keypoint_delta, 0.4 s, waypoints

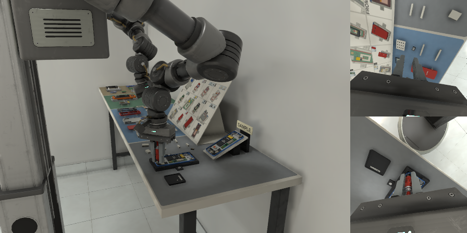R -59 390 801, 0 100 0, -92 0 38, 15. L -95 297 1141, 32 94 15, -90 35 -26, 22. Base. Camera 430, 0 29 96, 100 0 0

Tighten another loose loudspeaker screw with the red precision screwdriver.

R501500501484501501515501499 L500500500 B500500501
